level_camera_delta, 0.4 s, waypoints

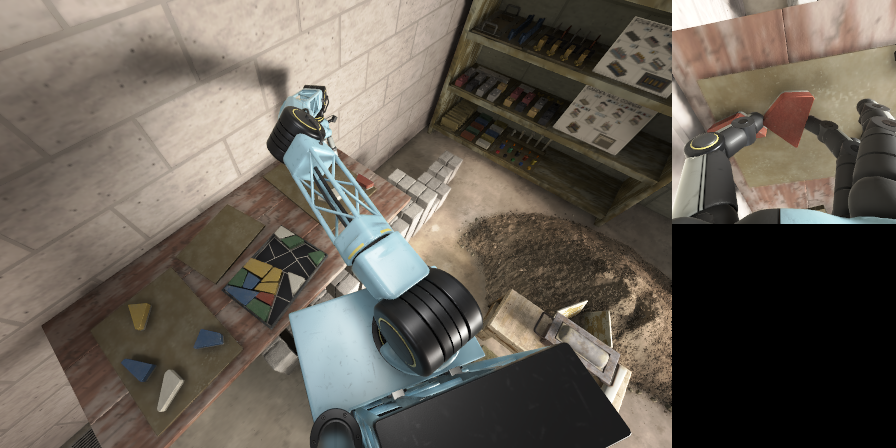R -77 931 963, 2 100 -2, 57 -3 -82, 52, tips 0 -39 176, 30 102 173, 0 37 178, -30 104 172. Base. Camera 1022, 0 85 52, 100 0 0

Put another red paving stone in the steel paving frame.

R473487435499441499486t500516496i500495503m500476493r500494503
